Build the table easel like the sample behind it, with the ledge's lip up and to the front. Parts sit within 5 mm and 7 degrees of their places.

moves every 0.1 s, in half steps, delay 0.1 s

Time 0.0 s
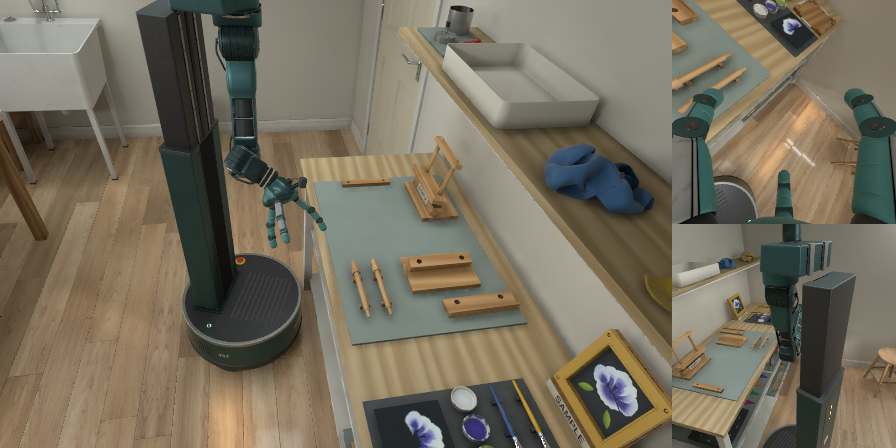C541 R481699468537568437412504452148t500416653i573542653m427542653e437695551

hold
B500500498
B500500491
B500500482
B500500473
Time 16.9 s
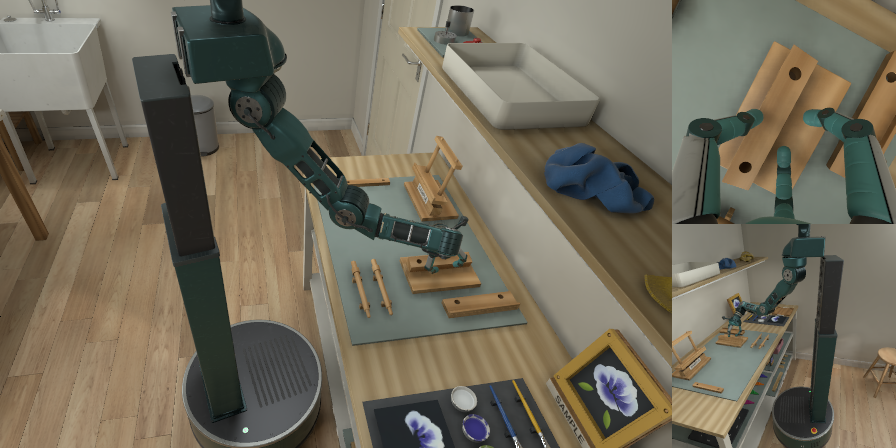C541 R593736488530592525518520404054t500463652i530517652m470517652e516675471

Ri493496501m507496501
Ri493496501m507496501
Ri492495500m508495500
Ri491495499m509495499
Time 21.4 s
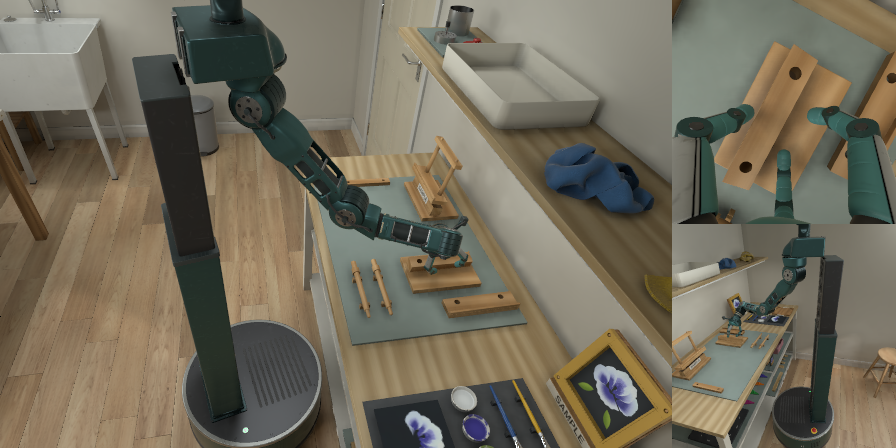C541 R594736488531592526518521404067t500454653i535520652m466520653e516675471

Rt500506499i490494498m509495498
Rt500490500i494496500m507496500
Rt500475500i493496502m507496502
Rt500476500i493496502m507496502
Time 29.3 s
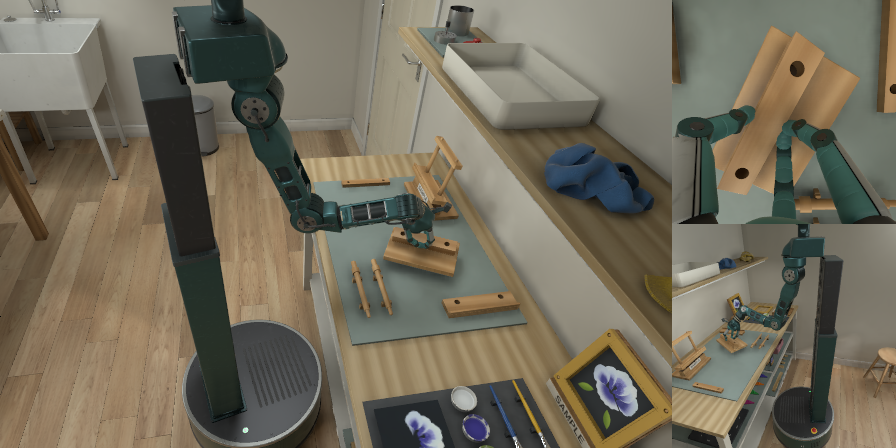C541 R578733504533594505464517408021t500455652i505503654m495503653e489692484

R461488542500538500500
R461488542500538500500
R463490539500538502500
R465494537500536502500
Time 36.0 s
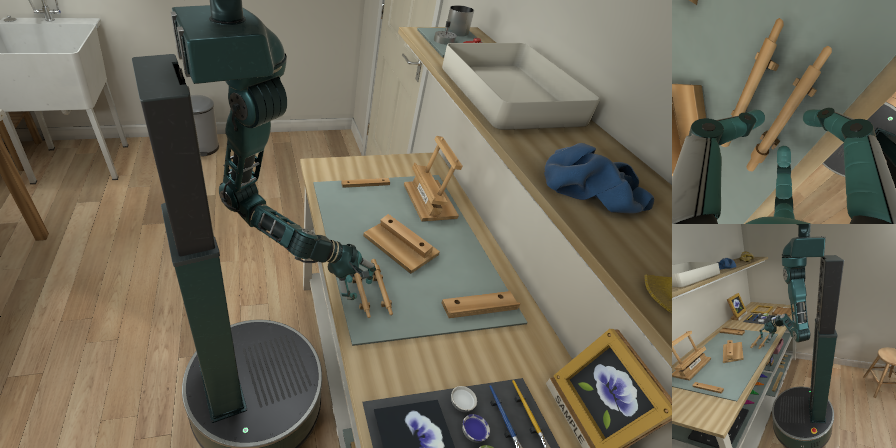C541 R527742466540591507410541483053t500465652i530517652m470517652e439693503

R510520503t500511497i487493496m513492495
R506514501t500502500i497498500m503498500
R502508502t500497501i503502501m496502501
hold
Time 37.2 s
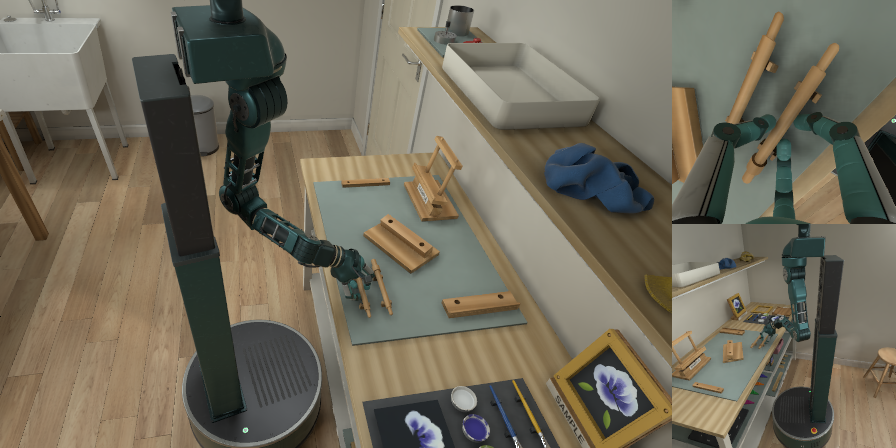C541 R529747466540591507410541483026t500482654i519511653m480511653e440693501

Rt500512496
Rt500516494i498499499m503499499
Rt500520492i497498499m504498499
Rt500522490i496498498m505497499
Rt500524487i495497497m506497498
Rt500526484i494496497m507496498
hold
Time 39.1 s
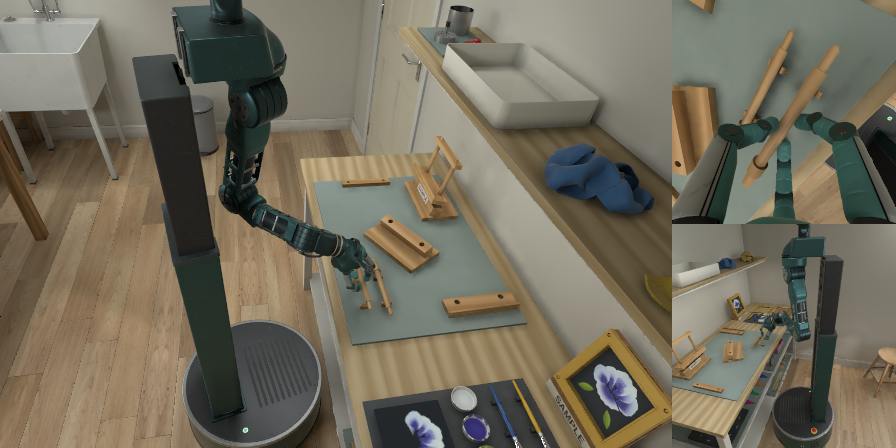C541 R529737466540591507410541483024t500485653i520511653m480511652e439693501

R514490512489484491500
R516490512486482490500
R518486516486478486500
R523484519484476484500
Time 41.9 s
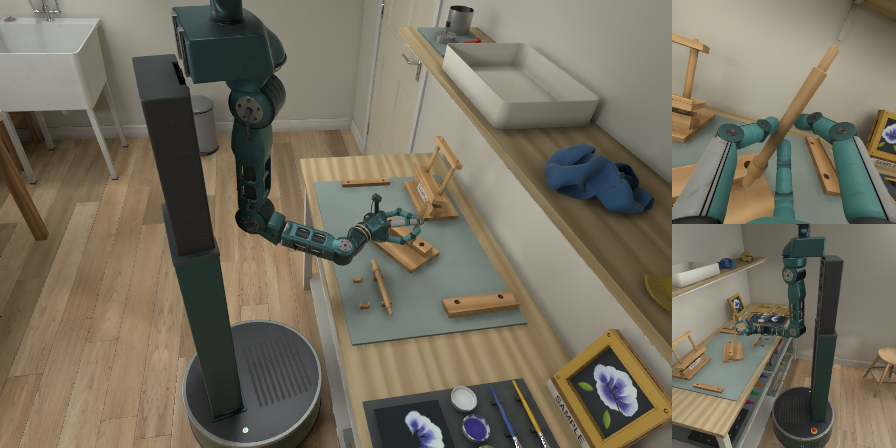C541 R570709500598492516518518403024t500484653i520511653m480511652e454697485

R518508516494500483500t500515495i497498497m505497501
R512518511497500490500t500518492i496498497m506497499
R505514505t500521489i494497498m507496497
R502506502
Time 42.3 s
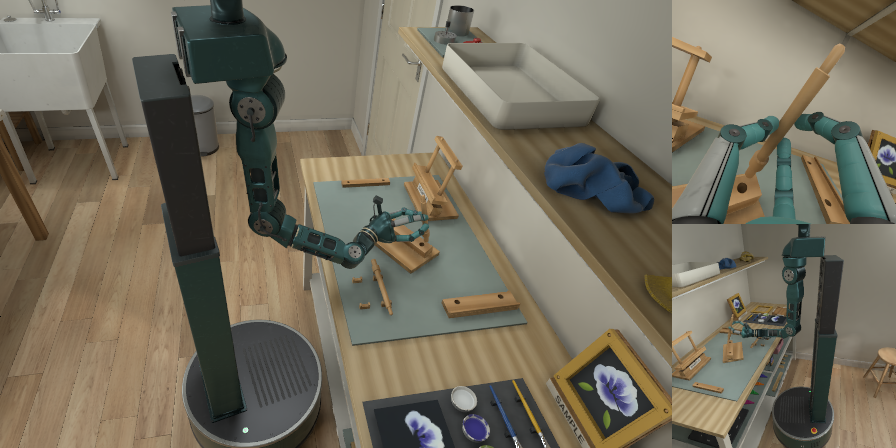C541 R574710503596478517519511402024t500484655i520512652m480511655e462697484

hold
Rt500504497i498499501m501499497
Rt500506495i497498501m499500497
Rt500509493i496498501m499501497
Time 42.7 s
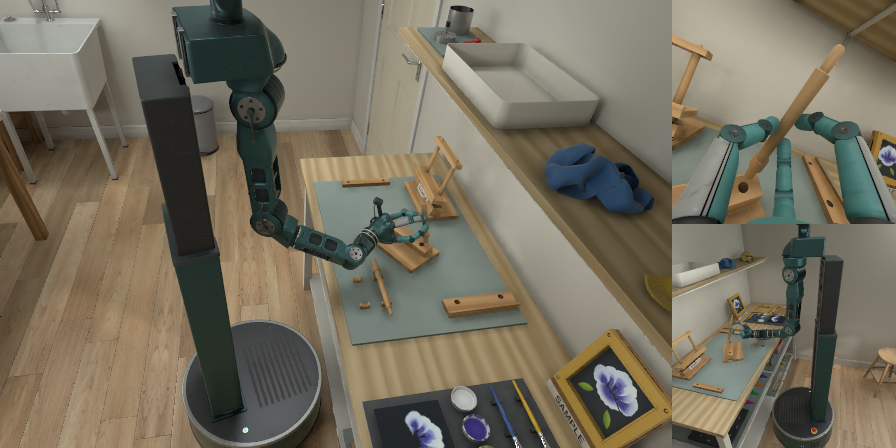C541 R574711504596478517520511402024t500484654i520512652m480511654e463697484

Rt500514492i495497500m501500497
Rt500517492i494497499m503498498
Rt500519492i493496497m506497499
R498504500498500500500
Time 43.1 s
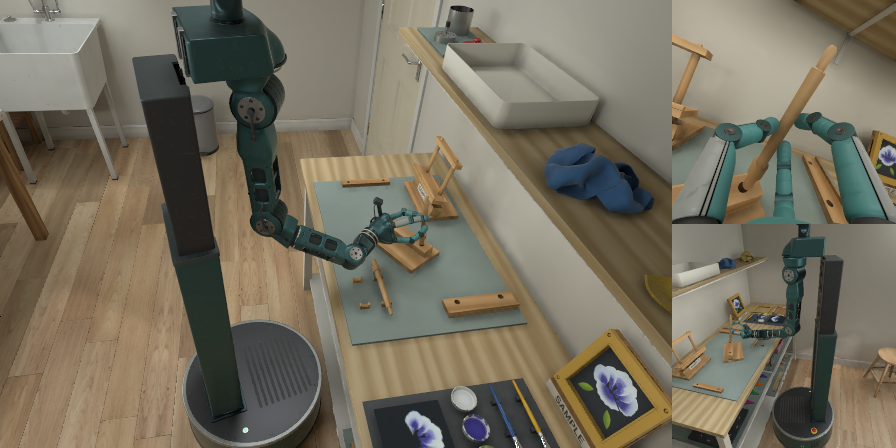C541 R574711504596478517520511402025t500485652i520511654m479512651e463697484

R498510502496500501500
R500512502t500504499i499499497m503498500
R502510502498500500500t500506499m505497500
R502512502t500509498i500500497m507496500
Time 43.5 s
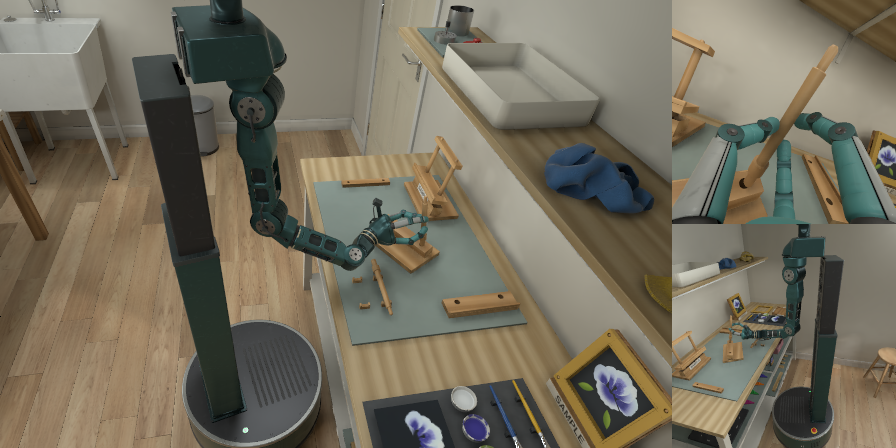C541 R574712504596478517519509402025t500485653i520511654m479512653e463697484

R503516504t500513496i498499497m509495499
R505522503500500502500t500516493i496498497m510494497
R505530507t500519490i494497499m509495496
R505532509
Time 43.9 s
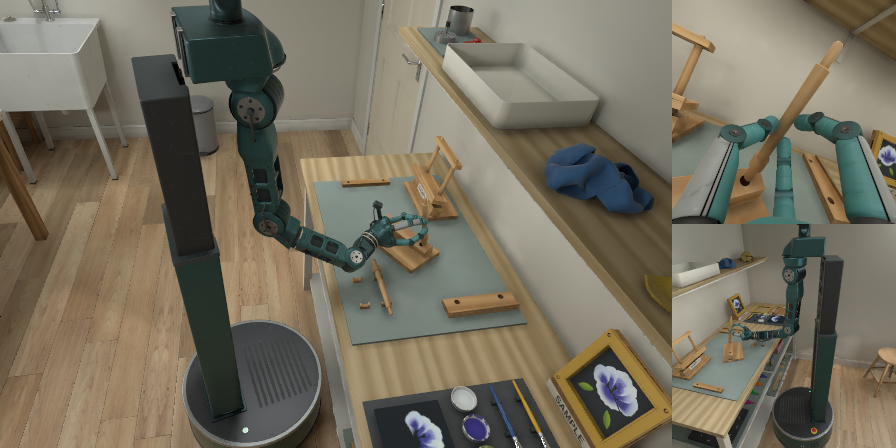C541 R575715504596478517519508402021t500486654i519511650m483510654e466697484

R505522505t500491503i501501502m494504500
R502512502m493504501
Ri503502502
R498498498
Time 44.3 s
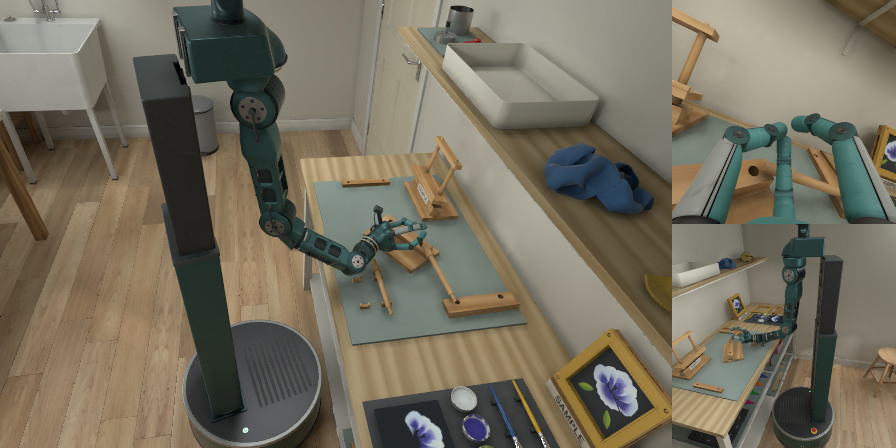C541 R576721505596479517519508402014t500492651i517510651m484509651e469697483

R500500498
hold
hold
hold
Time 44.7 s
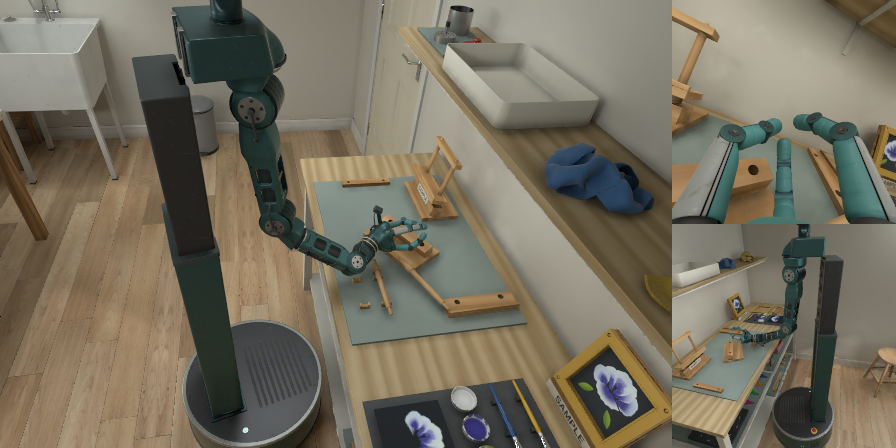C541 R575720505596479517519508402020t500488652i519511653m481511652e469697483

R500506500503498508500
R500514502504496516500
R500520502504498514500
R502520502
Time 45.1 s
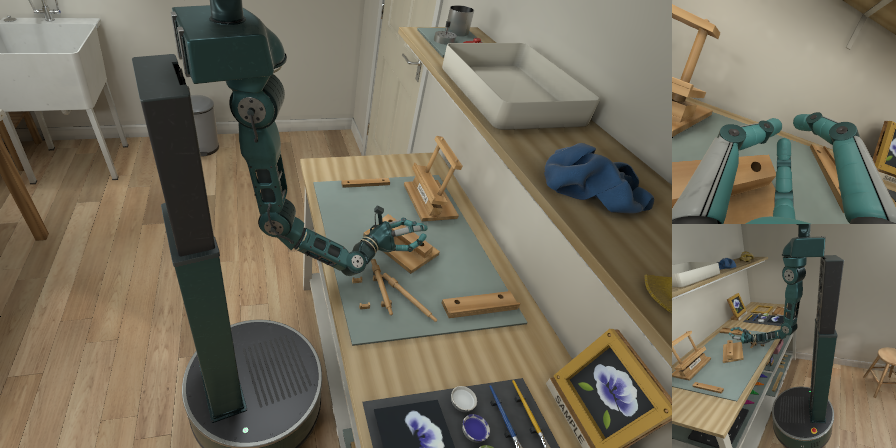C541 R576722505597483518520511403020t500488652i519511653m481511652e468697483

R502512502
hold
hold
hold
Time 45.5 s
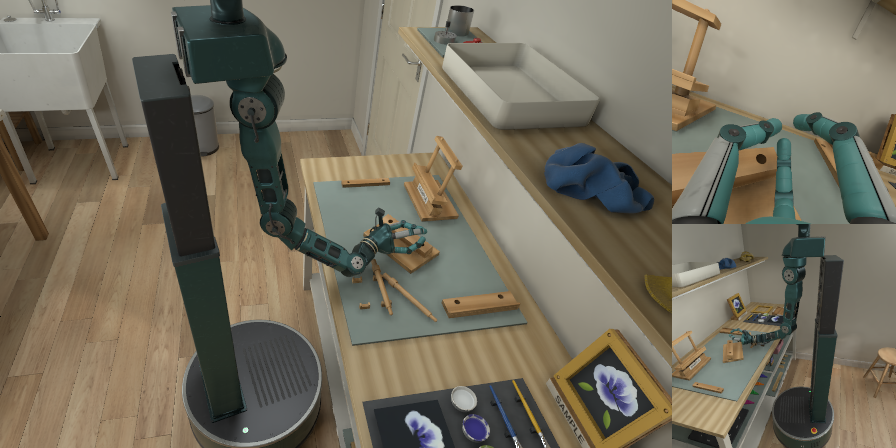C541 R576725506597487518520513403020t500488652i519511653m481511652e469697483

R498506502499498508500
R498514502500498516500
R498520502
R501522504501500504500
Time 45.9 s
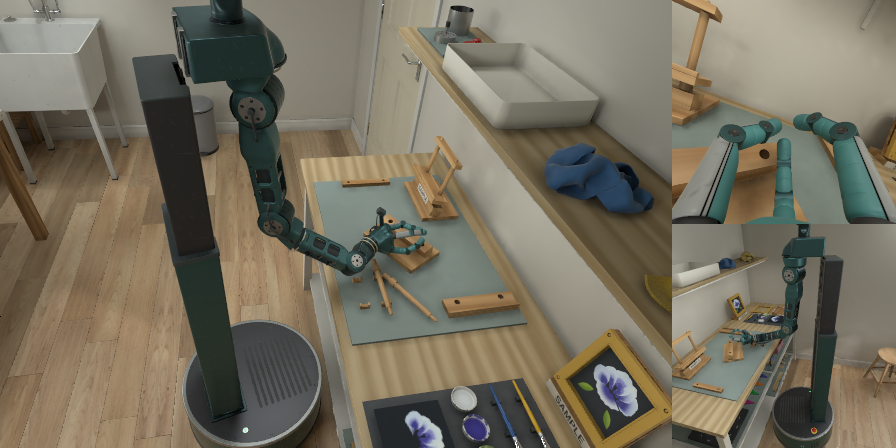C541 R576727506598493519520514403020t500488652i519511653m481511652e468697483

R503514504
hold
R502500498
hold
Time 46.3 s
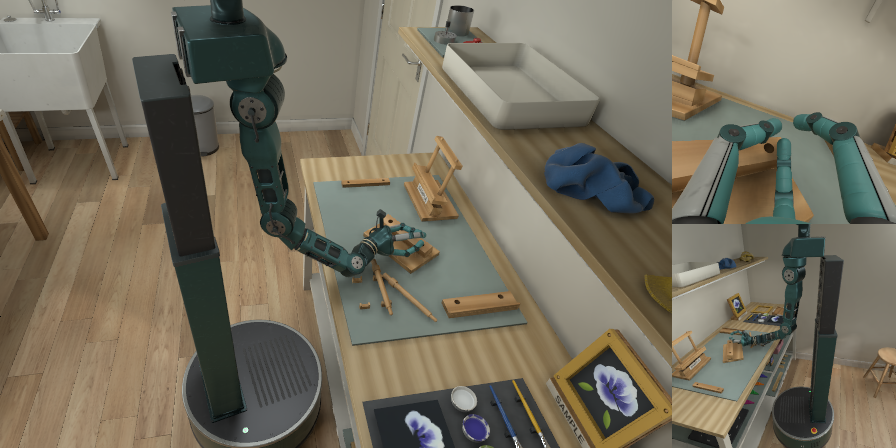C541 R576730506598494519520514403020t500488652i519511653m481511652e470697483

hold
hold
R494508503504496512500
R491514505507494521500
R495516505504498516500
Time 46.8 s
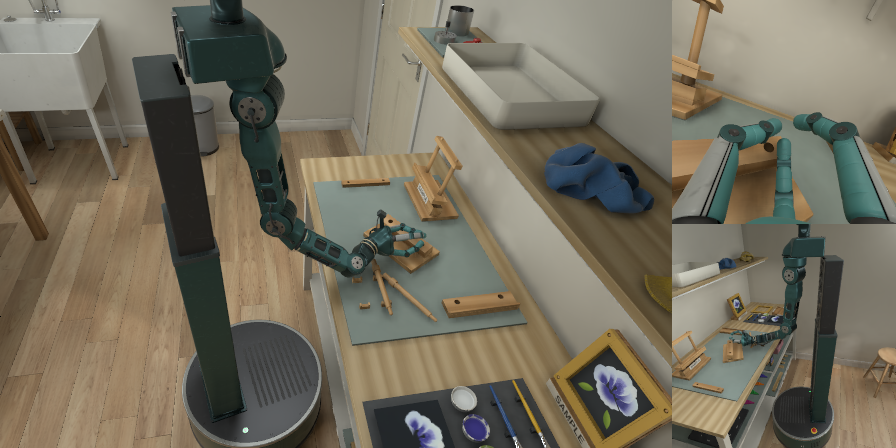C541 R576730506598497520521516403020t500488652i519511653m481511652e469697483

R501516504
R502510502
hold
R500502500
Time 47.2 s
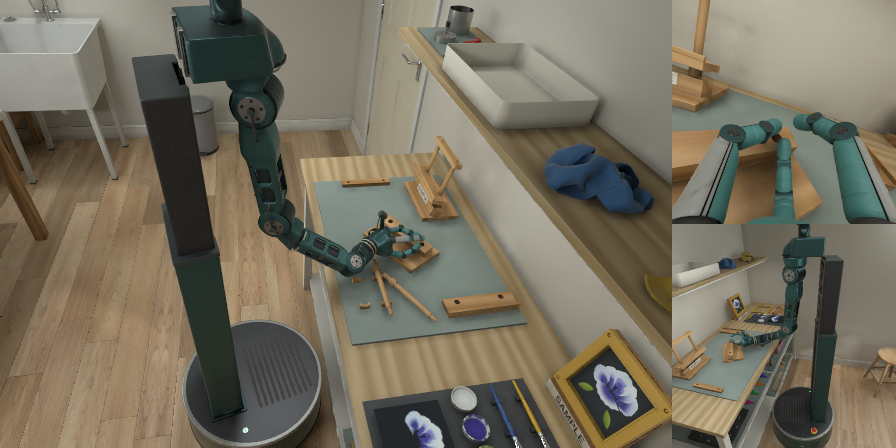C541 R575734507598504521520519404020t500488652i519511653m481511652e469697483

Rm500500501
Rm499501501
Rm499501502
Rt500492500i498499500m501499500
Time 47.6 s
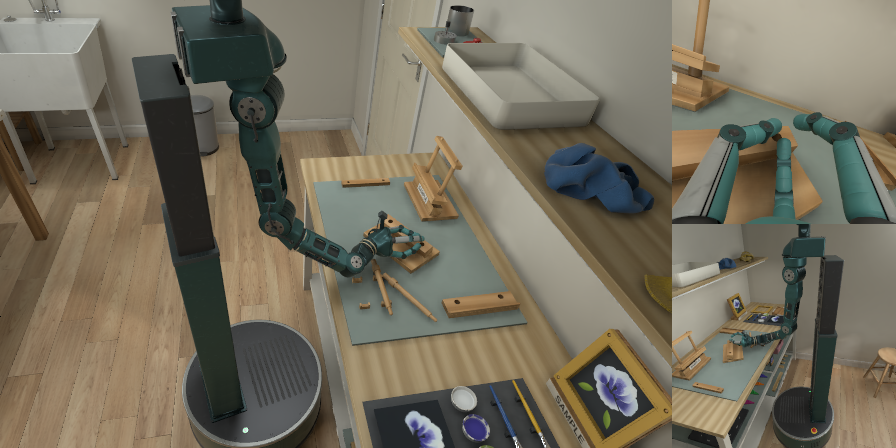C541 R575734507598504521520519404020t500488652i519511653m482511652e469697483

Rt500487500i503502500m496502500
R500498500t500482500i508505500m490506499
Rt500482500i513508500m485508500
Rt500485500i513507500m483510500
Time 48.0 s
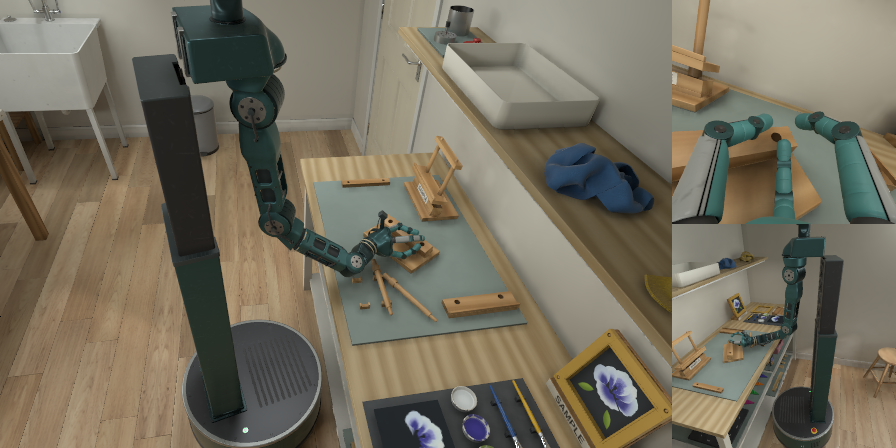C541 R575733507598503521520519404035t500473652i523513653m479512652e469697483

Rm483510500
Rm482511501
Rm481511502
R498510498m481511502
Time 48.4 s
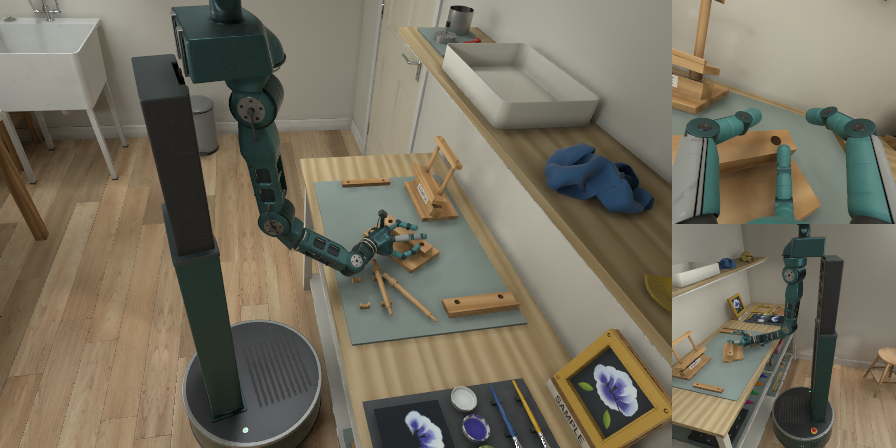C541 R575732507598503521521519404055t500461652i533519653m474515649e469697483

R483510494m479512503
R468508490501500504500m478513503
R455500482502502512500m481511502
R448490473503504520500m486508500
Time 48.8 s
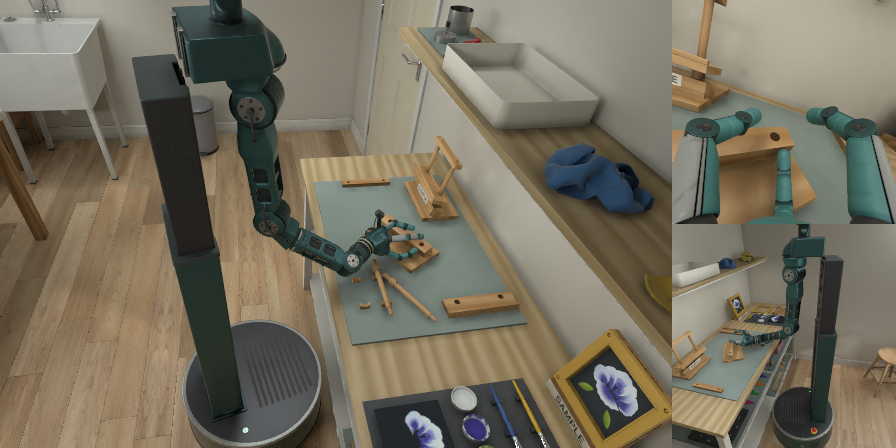C541 R572732506598503522521519404063t500461652i534519653m464521653e465697484

R455474466502504526500m493504500
R466464460502506532500m504498500
R472466459503508536500m512493500
R474472461503508536500m513492499
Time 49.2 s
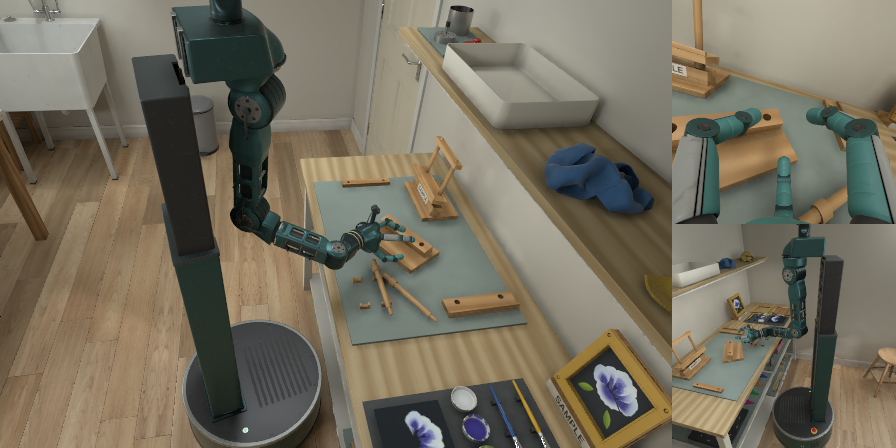C541 R562727498595525518512524404071t500461652i534519653m454527653e450697487

R474480459503508536500m510494499
R474486459503508536500
R472490459501508538500
R472494459501508538500
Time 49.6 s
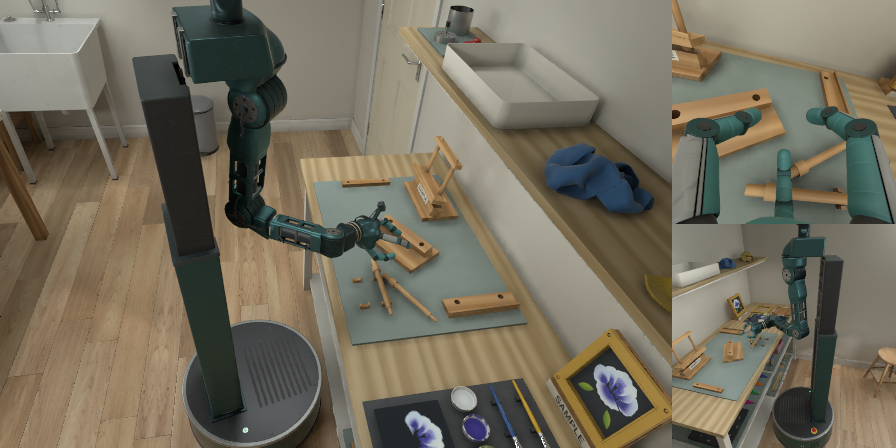C541 R556723489585550513499527404062t500461652i534519653m466520652e446696490

R474500459503508536500
R476506459503508536500
R476512459501506538500
R474518459501506538500
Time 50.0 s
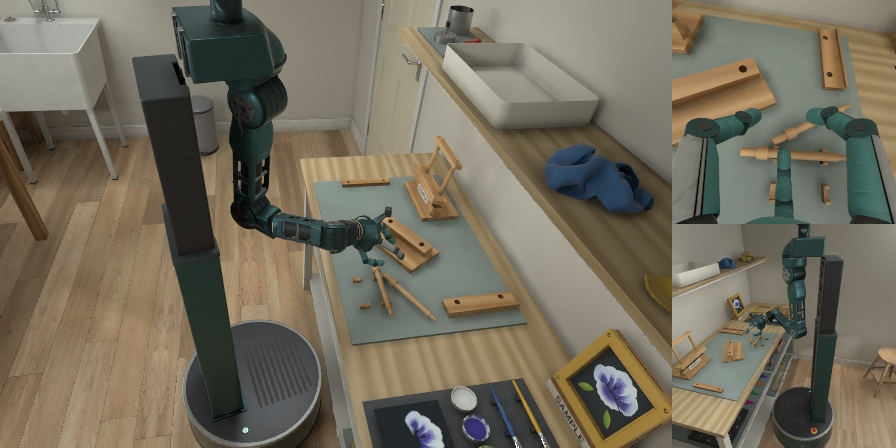C541 R549724480569572510486526405061t500461652i534519653m466520652e450696490

R474524457503508536500
R476528459503508536500
R485540468500506530500
R495552478499504522500
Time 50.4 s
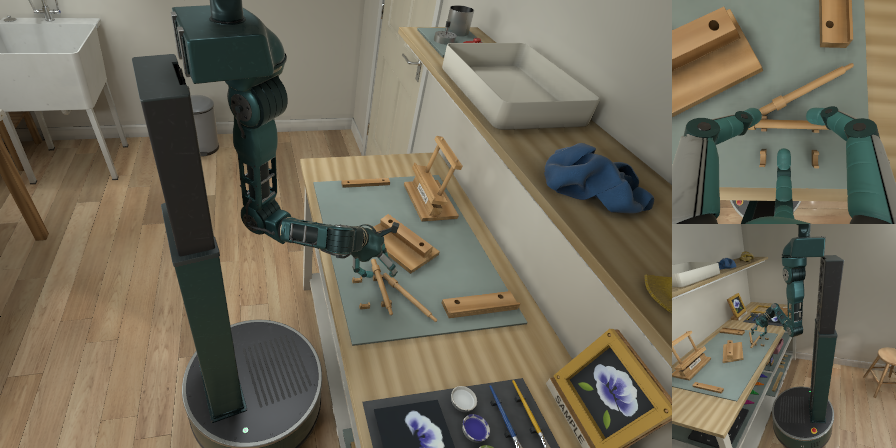C541 R544730471548588508475523406061t500461652i534519653m466520652e457697486

R503548490500502514500
R508534497
R504518499
R502504500
